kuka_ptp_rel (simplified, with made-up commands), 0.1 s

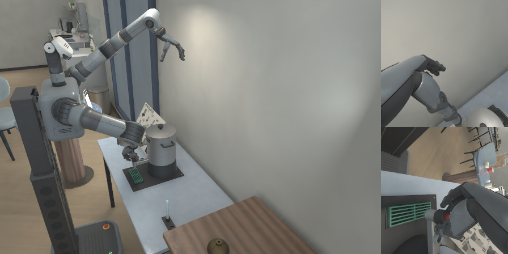R joints 68 48 -108 120 61 -24 -55, 377 13 158, 41 20 -89, -72 67 -18, 38, tips 17 19 123, 26 74 125, 6 74 124, -13 41 66. L joints 122 32 -67 40 -98 93 -146, 632 -25 779, 0 0 -100, -100 0 0, 96, tips 17 13 122, 29 -106 123, 6 -107 125, -18 -107 121. Torso joints 784. Base. Camera 174 -1391 1115, 34 82 -46, 93 -38 2

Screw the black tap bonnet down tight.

R: PTP_REL {A1 -0.12, A2 -0.53, A3 2.74, A4 -1.82, A5 11.70, A6 -4.40, A7 -15.78}
R: GRIP(33.5)
R: SET_thumb({thumb_x 0.0, thumb_y 2.5, thumb_z 0.0})
R: SET_index({index_x 0.0, index_y -2.5, index_z 0.0})
R: SET_middle({middle_x 0.0, middle_y -2.4, middle_z 0.0})
L: PTP_REL {A1 0.13, A2 -0.27, A3 -0.03, A4 -0.33, A5 -0.03, A6 0.03, A7 -0.07}
